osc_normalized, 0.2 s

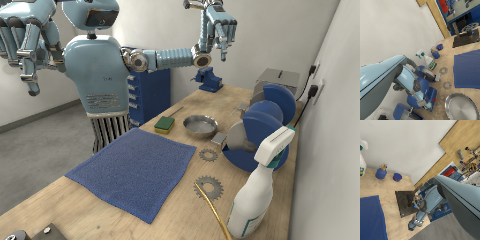R 598 24 338, 0 0 -100, 100 0 0, 73, tips 16 23 126, 16 155 127, 7 69 82, -9 63 72, -21 61 63. L 390 455 336, 0 0 -100, -100 0 0, 73, tips 16 -23 127, 16 -155 127, 7 -69 81, -9 -63 72, -20 -61 63. Camera 981 200 447, -83 19 -52, 21 98 3

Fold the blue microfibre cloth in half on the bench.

[0.000, 0.000, 0.000, 0.000, 0.000, 0.000, -0.35, 0.000, 0.000, 0.000, 0.000, 0.000, 0.000, 0.000, 0.000, 0.000, 0.000, 0.000, 0.000, 0.000, 0.000, 0.000, 0.000, 0.000, 0.000, 0.000, 0.000, 0.000, -0.35, 0.000, 0.000, 0.000, 0.000, 0.000, 0.000, 0.000, 0.000, 0.000, 0.000, 0.000, 0.000, 0.000, 0.000, 0.000]
